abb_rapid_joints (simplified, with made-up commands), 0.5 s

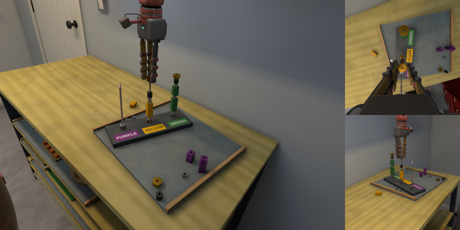R joints 15 21 28 80 0 50 10, 641 -163 225, 0 -1 -100, -43 -90 0, 26. Torso joints 323. Base. Camera 107 -547 496, 74 40 -54, 51 -85 8
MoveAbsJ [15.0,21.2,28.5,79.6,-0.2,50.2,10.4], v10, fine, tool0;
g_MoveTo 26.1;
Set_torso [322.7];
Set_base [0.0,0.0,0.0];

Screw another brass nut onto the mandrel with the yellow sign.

MoveAbsJ [14.9,21.4,28.4,79.4,-0.5,50.6,76.1], v10, fine, tool0;
g_MoveTo 22.2;
Set_base [0.1,0.0,0.0];
